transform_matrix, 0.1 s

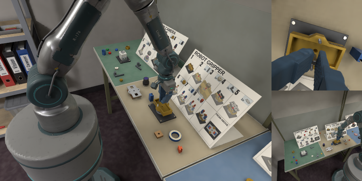R 514 -16 87, 3 3 -100, 4 100 3, 7. Base. Camera 102 -575 706, 33 70 -63, 91 -42 0
matrix: -0.999 0.043 0.027 0.514 0.044 0.999 0.026 -0.016 -0.026 0.027 -0.999 0.087; gripper: 0.007
base: 0.000 0.000 0.000

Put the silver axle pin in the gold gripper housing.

matrix: -0.999 0.035 0.024 0.516 0.036 0.999 0.033 -0.013 -0.022 0.034 -0.999 0.072; gripper: 0.008
